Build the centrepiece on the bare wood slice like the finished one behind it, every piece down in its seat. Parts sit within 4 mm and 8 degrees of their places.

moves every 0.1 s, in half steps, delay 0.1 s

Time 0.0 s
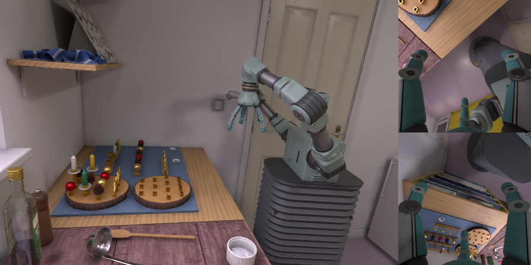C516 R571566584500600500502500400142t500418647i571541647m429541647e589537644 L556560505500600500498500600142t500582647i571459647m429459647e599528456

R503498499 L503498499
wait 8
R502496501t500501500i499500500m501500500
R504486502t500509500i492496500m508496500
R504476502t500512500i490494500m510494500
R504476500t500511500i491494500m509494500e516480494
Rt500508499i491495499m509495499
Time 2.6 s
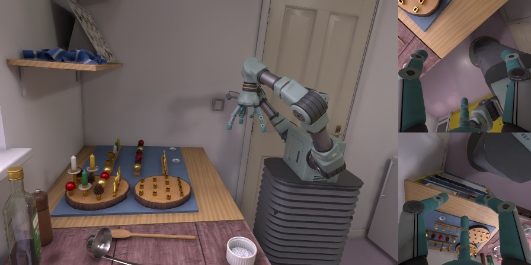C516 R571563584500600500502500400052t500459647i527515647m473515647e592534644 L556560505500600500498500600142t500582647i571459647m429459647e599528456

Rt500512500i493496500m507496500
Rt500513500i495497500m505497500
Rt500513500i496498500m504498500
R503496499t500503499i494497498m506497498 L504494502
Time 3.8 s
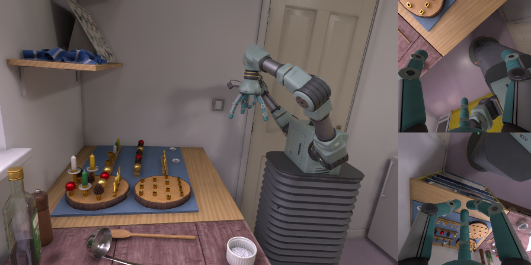C516 R572550584500600500502500400015t500483646i512507645m488507645e593523643 L556547505500600500498500600142t500582647i571459647m429459647e599517457

R502446501e496446500 L502444501e494446499
R502458501e490458502 L504458500e492456494
L504476500
hold
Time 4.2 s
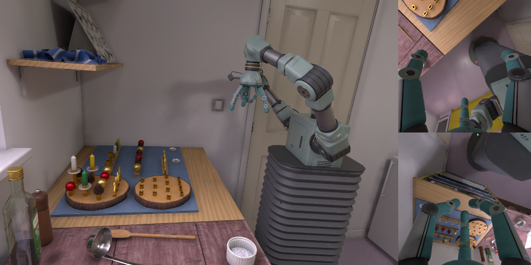C516 R571542584500600500502500400020t500482647i515509647m485509647e593514643 L556539505500600500498500600142t500582647i571459647m429459647e599508456

R503496499
hold
hold
hold
B500500501
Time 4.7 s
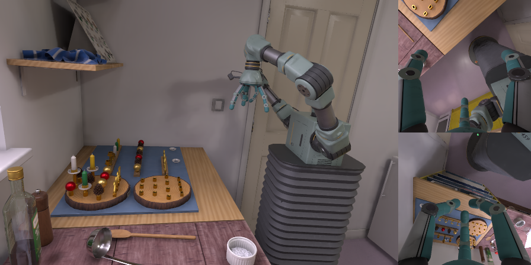C516 R571542584500600500502500400020t500482647i515509647m485509647e592513644 L556539505500600500498500600142t500582647i571459647m429459647e599507456

B501499505
B501497512
B502495519
B503493526
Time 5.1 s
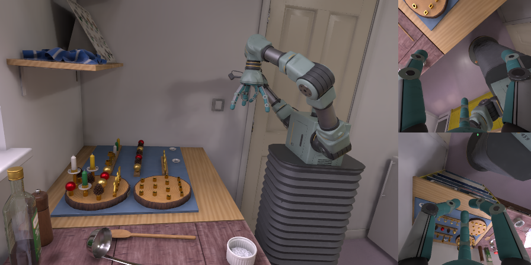C516 R571541583500600500503500400020t500482647i515509647m485509647e590513643 L556539503500600500496500600142t500582647i571459647m429459647e600506455

B504491533
B504489540
B505488546
B506486552
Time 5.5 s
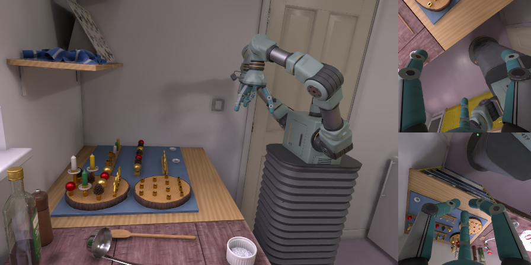C516 R566541578500600500512500401020t500482647i515509647m485509647e580513640 L559539498500600500487500599142t500582647i571459647m429459647e607506454

B507485558
B508484564
B508483568
B509481572
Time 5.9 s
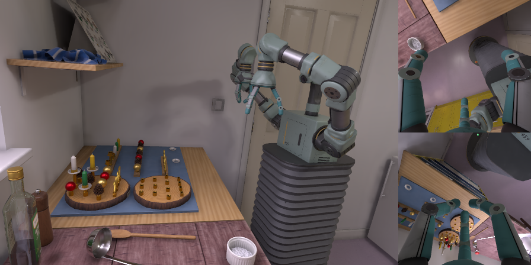C516 R560541568500600500529500404020t500482647i515509647m485509647e563513631 L566539488500600500471500596142t500582647i571459647m429459647e620507452

B509480576
B510480580
B510479583
B511478585
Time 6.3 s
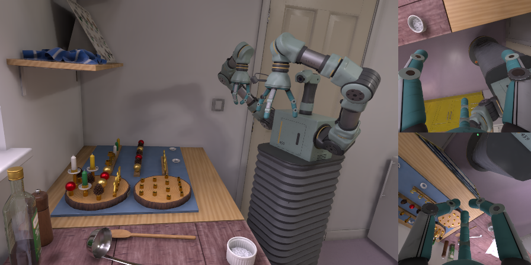C516 R553541554500600500549500413020t500482647i515509647m485509647e543513616 L577539476500600500451500587142t500582647i571459647m429459647e638507454

B511478586
B511478587
B511478587
B511478587
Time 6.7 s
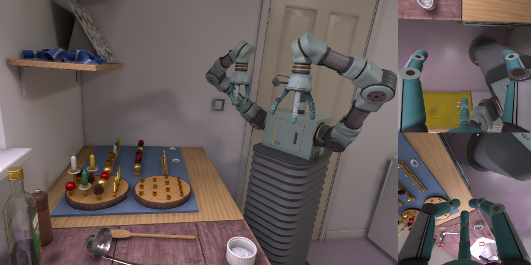C516 R550541536500600500569500428020t500482647i515509647m485509647e525513593 L592539467500600500431500572142t500582647i571459647m429459647e657507460

B511478587
B510478586
B510479583
B510480580
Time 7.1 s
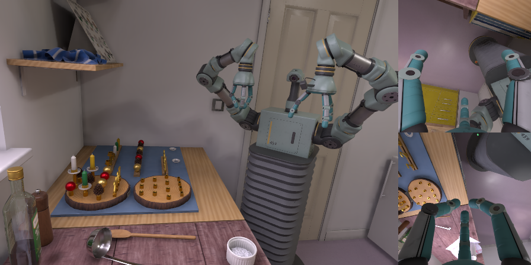C516 R552541517500600500585500448020t500482647i515509647m485509647e512513567 L610539461500600500415500552142t500582647i571459647m429459647e674506471

B510480577
B509481574
B508482569
B507483565
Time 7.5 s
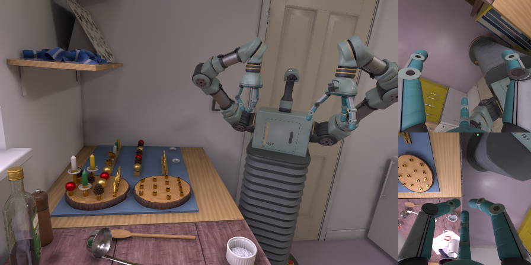C516 R557541502500600500595500468020t500482647i515509647m485509647e508513541 L626539460500600500405500531142t500582647i571459647m429459647e687506485

B507484560
B507486554
B506488547
B505490541
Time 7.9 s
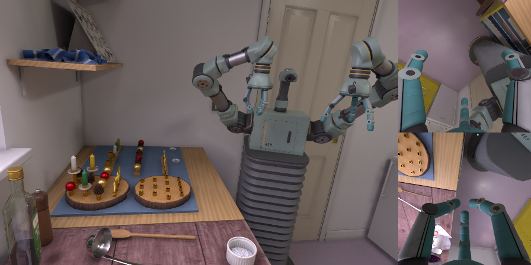C516 R563541491500600500599500486020t500482647i515509647m485509647e508513520 L639539462500600500401500514142t500582647i571459647m429459647e694506497

B504491535
B503492529
B502494522
B501496514
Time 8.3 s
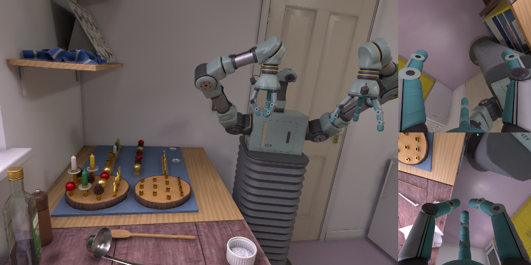C516 R568541484500600501600500496020t500482647i515509647m485509647e510513508 L647539464500600500400500503142t500582647i571459647m429459647e698506505

B501498507
hold
hold
hold
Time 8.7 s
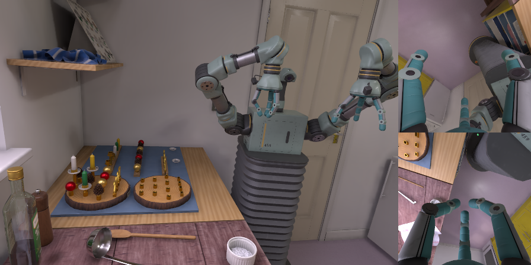C516 R569541483500600500600500499020t500482647i515509647m485509647e510513505 L648539465500600500400500501142t500582647i571459647m429459647e698506507

hold
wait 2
R502498505500498500500
R504496511503494499500
R509496519504488495500
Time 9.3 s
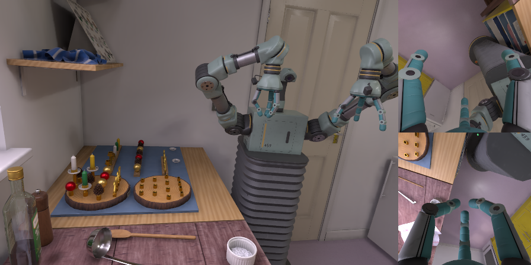C516 R570541483500600500600500499020t500482647i515509647m485509647e510513505 L648539465500600500400500501142t500582647i571459647m429459647e698506507

R512494532507482494500
R516492542509474491500
R519490555511468490500
R519486565514460489500
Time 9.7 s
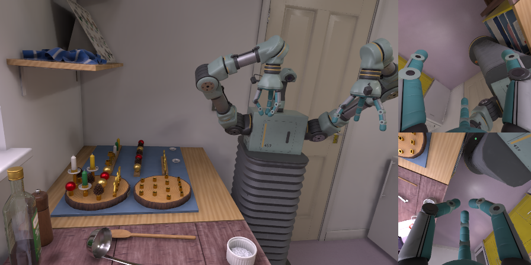C516 R572541488503600504599496510020t500482647i515509647m485509647e510513505 L648539465500600500400500501142t500582647i571459647m429459647e698506507

R519484576516454488500e504516482
R514482587518446484500e503520477
R508480595519440482500e502524475
R499476605520434480500e502524477
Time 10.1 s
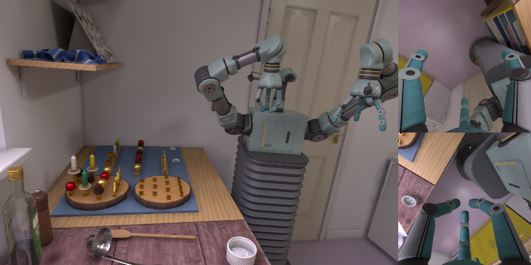C516 R575538500509599514593487534020t500482647i515509647m485509647e511515502 L648539465500600500400500501142t500582647i571459647m429459647e698506507

R488474611522428479500e502526477
R475472616522422479500e502528477
R460470620523416477500e500530476
R443472619521412477500e501534474
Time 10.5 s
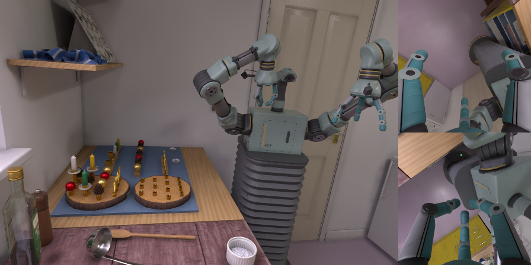C516 R574534517511595529571472564020t500482647i515509647m485509647e511519499 L648539465500600500400500501142t500582647i571459647m429459647e698506507

R426474618521410477500e499538473
R408478612520406476500e497542472
R390484604520404476500e497544472
R374492595518402475500e496548470
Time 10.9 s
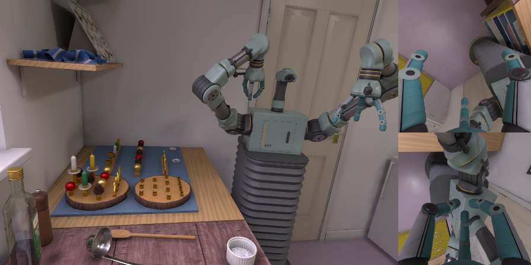C516 R562530536506590543528457586020t500482647i515509647m485509647e511524496 L648539465500600500400500501142t500582647i571459647m429459647e698507507

R362502583516400474500e496550470
R351512569513400475500e496554470
R345522558510398474500e497552472
R353526555505396465500e498540479
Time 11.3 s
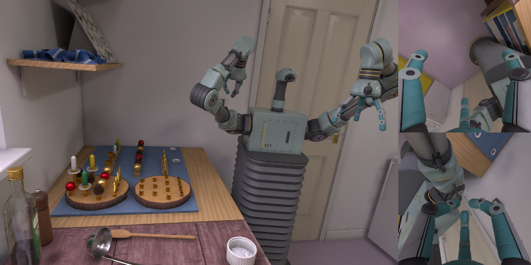C516 R541531549493587550474451583020t500482647i515509647m485509647e509530492 L648539465500600500400500501142t500582647i571459647m429459647e698506507

R368528560500392450500e498520490
R385528567497388437500
R394534571495384432500
R397542570493382433500
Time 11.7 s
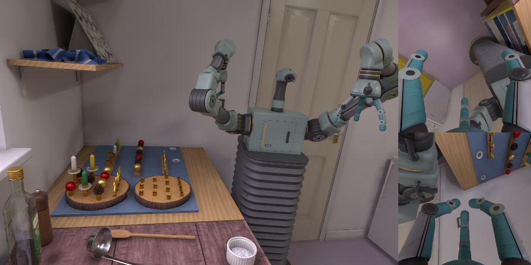C516 R520535558490590543422466552020t500482647i515509647m485509647e508534491 L648539465500600500400500501142t500582647i571459647m429459647e698506507

R395554563491382437500e494486513
R395564554490382443500e495488511
R395574545488384449500e496488509
R397582535487386455500e495488511
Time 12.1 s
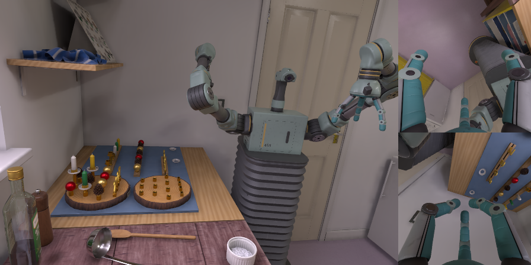C516 R503544568497594534400500493020t500482647i515509647m485509647e506531494 L648539465500600500400500501142t500582647i571459647m429459647e698507507

R402588524484390462500
R407592513483394469500
R413594503484400473500
R422596494483404479500
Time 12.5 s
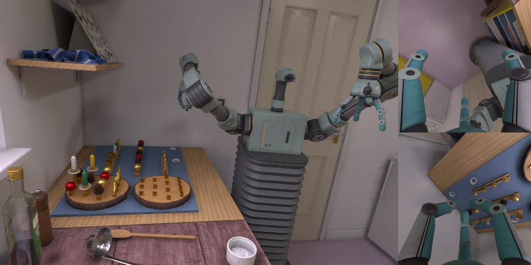C516 R488558571501597524423516438020t500482647i515509647m485509647e504529496 L648539465500600500400500501142t500582647i571459647m429459647e698506507

R428594485481412483500e498494504
R435592478482418487500e502490505
R445586471483424490500
R453580468484432493500
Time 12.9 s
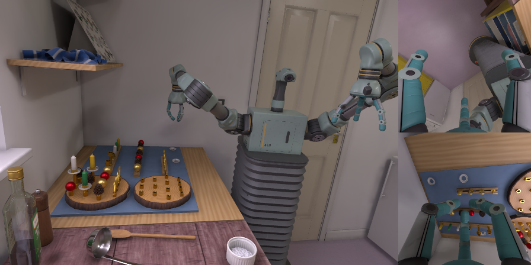C516 R476574569501599515463514408020t500482647i515509647m485509647e503528498 L648539465500600500400500501142t500582647i571459647m429459647e698507507

R461572465485438495500
R465564465486446498500
R471556467486454498500e502496501
R476548470487462499500e502494501
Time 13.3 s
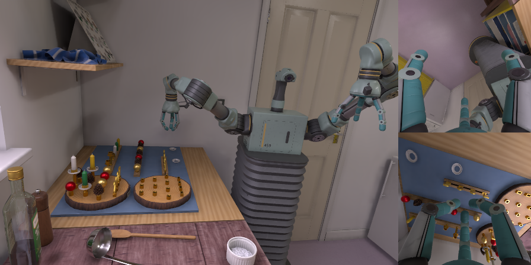C516 R469586563501600507496507400020t500482647i515509647m485509647e502528499 L648539465500600500400500501142t500582647i571459647m429459647e698507507

R483540475489468500500
R487530479493474501500
R494522484495480502500
R496512489
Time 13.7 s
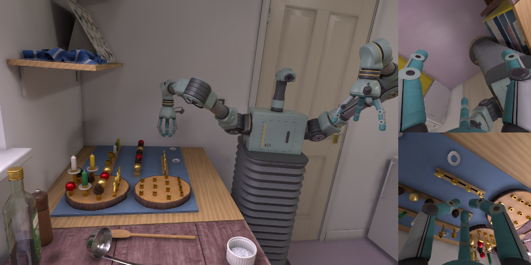C516 R466593559500600501514501401020t500482647i515509647m485509647e502527500 L648539465500600500400500501142t500582647i571459647m429459647e698506507

R500506496497494501500
hold
hold
hold
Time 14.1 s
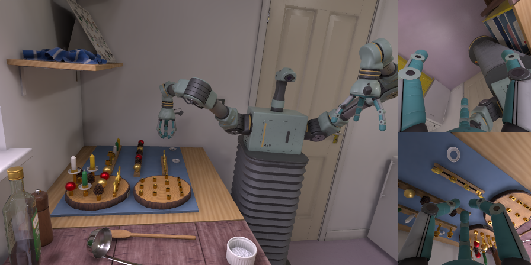C516 R465594557500600500518500402020t500482647i515509647m485509647e502527499 L648539465500600500400500501142t500582647i571459647m429459647e698506507

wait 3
R504496502
hold
hold
R503504503t500501500i500499500m500499500
R501518503
R501544503
R501572503
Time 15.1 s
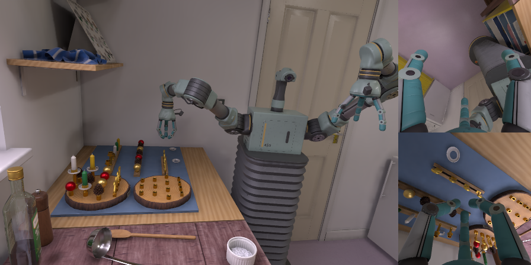C516 R465595557500600500517500402019t500483647i515508647m485509647e502527499 L648539465500600500400500501142t500582647i571459647m429459647e698506507

R501592503
R502596501
R501580503
R503558503500500500500
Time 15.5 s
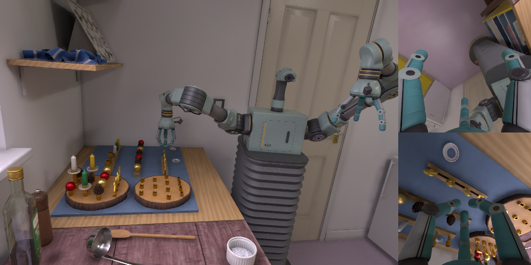C516 R465608557500600500517500402018t500483647i515508647m485508647e498536498 L648539465500600500400500501142t500582647i571459647m429459647e698506507

R503536503
R504520502
R502510501
R502506501
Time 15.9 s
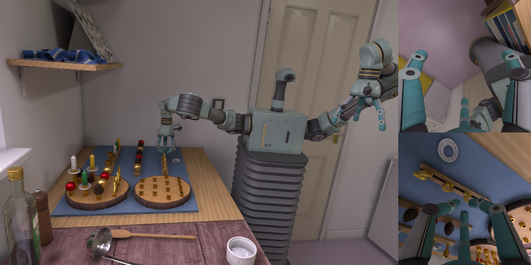C516 R465616557500600500517500402018t500483647i515508647m485508647e495541497 L648539465500600500400500501142t500582647i571459647m429459647e699506507

hold
R501500503
hold
hold
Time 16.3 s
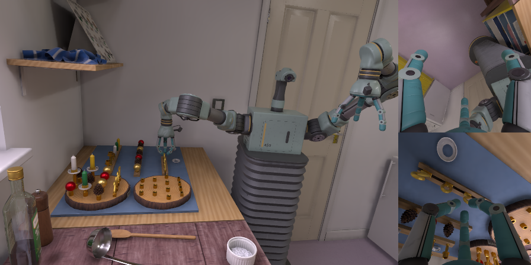C516 R465617557500600500517500402018t500483647i515508647m485508647e495542497 L648539465500600500400500501142t500582647i571459647m429459647e698506507

R501506503
R501516503
R502532501500502500500
R502544501
R502542501
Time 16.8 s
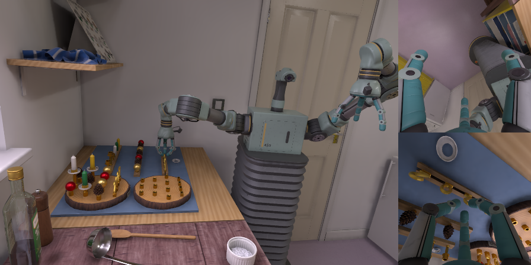C516 R465619557500600500517500402018t500483647i515508647m485508647e494544497 L648539465500600500400500501142t500582647i571459647m429459647e698506507

R502534501
R503520503
R503508503
hold
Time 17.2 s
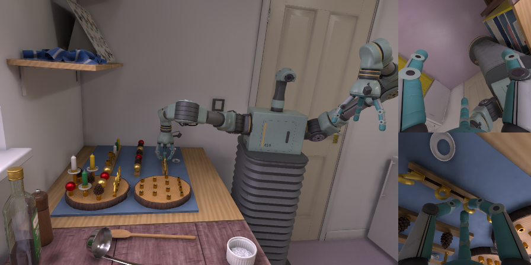C516 R465626557500600500517500401018t500483647i515508647m485508647e493548496 L648539465500600500400500501142t500582647i571459647m429459647e698506507

hold
hold
Rt500505500i495498500m505498500
hold
Rt500505500i495498500m505498500
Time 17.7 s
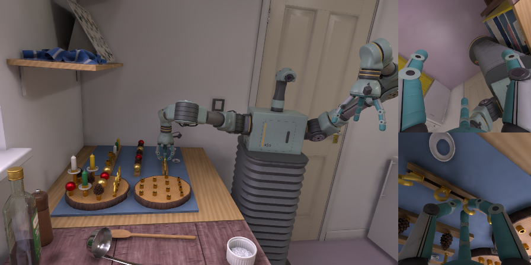C516 R465626557500600500517500401014t500485647i513507647m487507647e492549496 L648539465500600500400500501142t500582647i571459647m429459647e698506507

Rt500505500i495497500m505497500
Rt500505500i495497500m505497500
Rt500503500i499499500m501499500
Rt500507496i490494494m510494494
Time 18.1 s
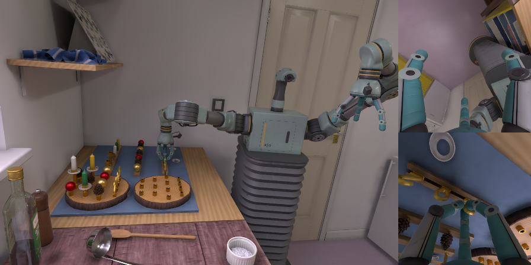C516 R465626557500600500516500401005t500490647i509506648m491506648e492549496 L648539465500600500400500501142t500582647i571459647m429459647e698506507

Rt500514491i482489486m518489486
Rt500519488i476486481m524486481
Rt500518489
R502492501i477488483m523488483
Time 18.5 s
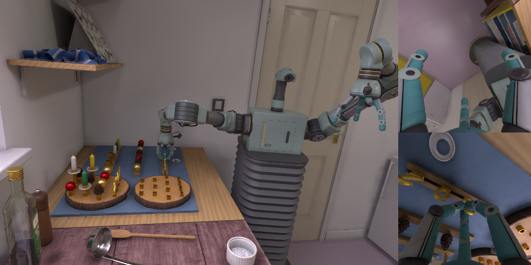C516 R465626557500600500517500401002t500491646i508504646m492504646e492549496 L648539465500600500400500501142t500582647i571459647m429459647e698506507

R501484503
R502468501
R502452501
R508432488
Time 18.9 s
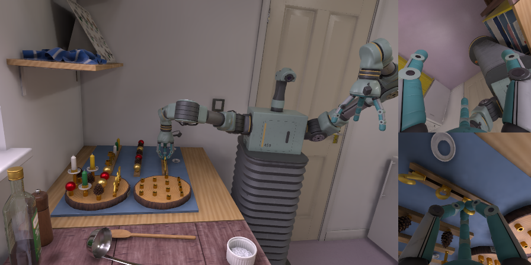C516 R465624557500600500516500401002t500491646i508504646m492504646e493548496 L648539465500600500400500501142t500582647i571459647m429459647e698506507

R516416468498500499500e555440481
R526408442496500500500
R536412415
R544424397496500500500
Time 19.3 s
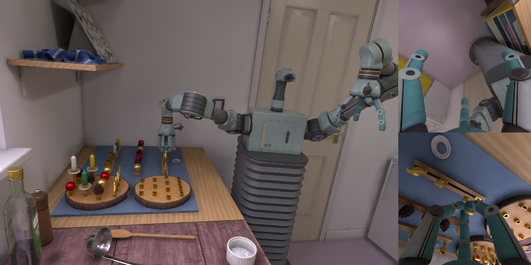C516 R467611551500600499517499401002t500491646i508504646m492504646e499539494 L648539465500600500400500501142t500582647i571459647m429459647e698506507

R549438386495500498500
R551448380495500498500
R551458376495500498500
R552466374494498499500
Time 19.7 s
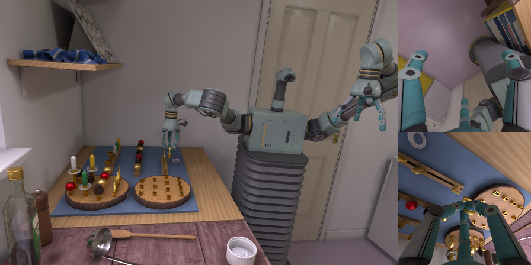C516 R474602533501600497517497401002t500491646i508504646m492504646e518534485 L648539465500600500400500501142t500582647i571459647m429459647e698506507

R552474372492498499500
R553480370
R554486369492500499500
R554492369492500499500
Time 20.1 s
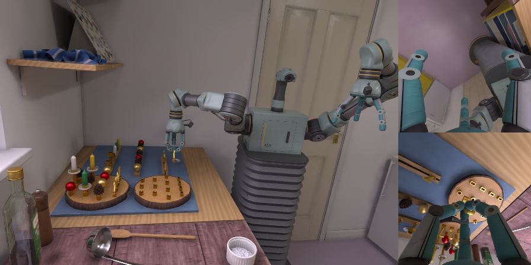C516 R481598512501600494517494402002t500491646i508504646m492504646e536536478 L648539465500600500400500501142t500582647i571459647m429459647e698506507

R554498369492500499500e600534483
R552508374
R549518380495498498500
R540530400495498498500
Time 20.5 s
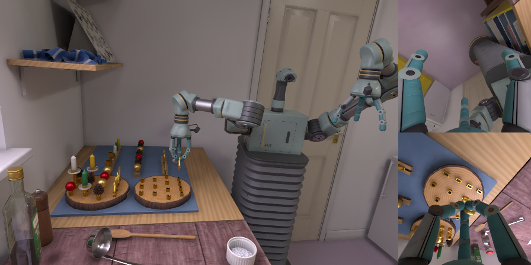C516 R489598491501600491517491402002t500491646i508504646m492504646e553541475 L648539465500600500400500501142t500582647i571459647m429459647e698506507

R529544430495500498500
R518550460
R507548484
R502538495
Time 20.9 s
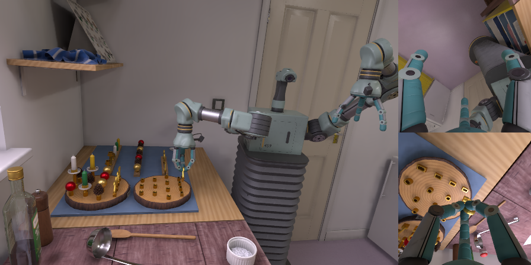C516 R494605479502599489517488402002t500491646i508504646m492504646e560550472 L648539465500600500400500501142t500582647i571459647m429459647e698506507

R500526500
R501516503
R501508503
hold
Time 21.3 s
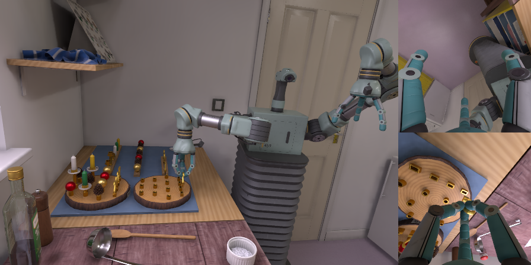C516 R494610478502599488517488402002t500491646i508504646m492504646e560555471 L648539465500600500400500501142t500582647i571459647m429459647e698506507

hold
R498500504i476489483m523488483
hold
hold
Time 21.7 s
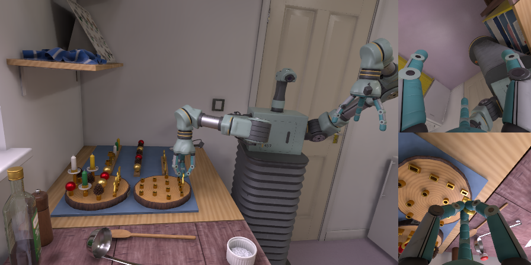C516 R494610479502599488517488402002t500492646i508505646m492504646e560556471 L648539465500600500400500501142t500582647i571459647m429459647e698506507

R501498503
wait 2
R501506503499500502500
R500514504
R500528504499502502500
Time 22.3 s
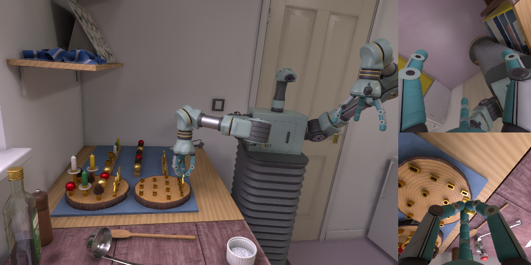C516 R494611479502599488517488402002t500492646i508505646m492504646e560556471 L648539465500600500400500501142t500582647i571459647m429459647e698506507

R498534504
R499534502
R499526502
R501516503
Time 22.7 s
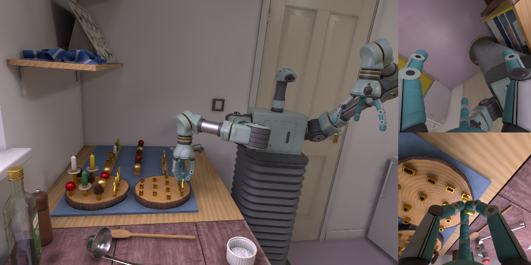C516 R494616479501599488517488402002t500492646i508505646m492504646e561561470 L648539465500600500400500501142t500582647i571459647m429459647e698506507

hold
hold
hold
hold
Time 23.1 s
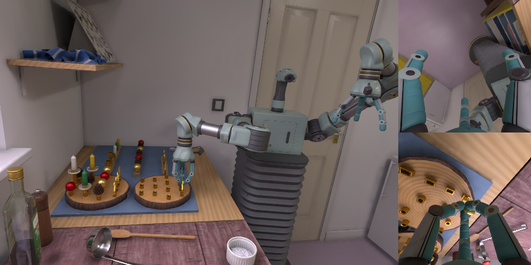C516 R494618479501599488516488402002t500492646i508505646m492504646e561563470 L648539465500600500400500501142t500582647i571459647m429459647e698506507

Rm523489483
hold
R497498501
hold
hold
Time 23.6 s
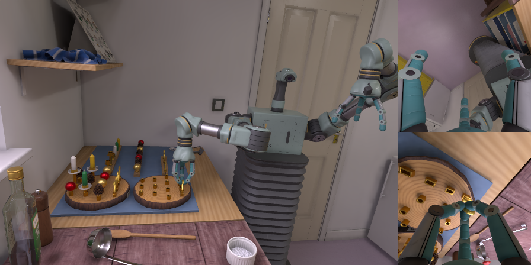C516 R494618479501599488516488402002t500492646i508505646m492505646e561563470 L648539465500600500400500501142t500582647i571459647m429459647e698506507

hold
hold
R501502503t500509495i487494493m513494493
R500506504t500499500i499500500m501500500
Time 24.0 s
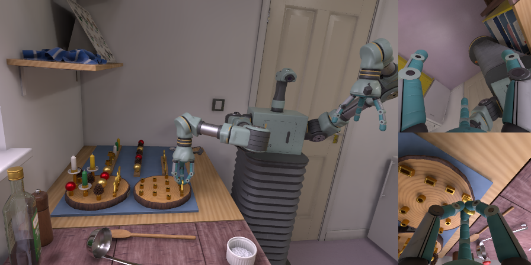C516 R493618479501599488516488402002t500492646i508505646m492505646e560563470 L648539465500600500400500501142t500582647i571459647m429459647e698506507

R500510504t500498500i501501500m499501500
R499508502t500497500i502501500m498501500
Rt500497499i503501499m497501499
R499500502t500493500i507504499m493504499
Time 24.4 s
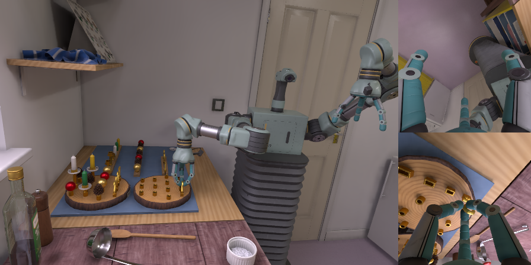C516 R493620479501599488516488402008t500489646i510506647m490506647e560564470 L648539465500600500400500501142t500582647i571459647m429459647e698506507

R500490504t500491501i509505500m492505500
R499476506t500492501
R499456508
R497442516500502500500i501501500
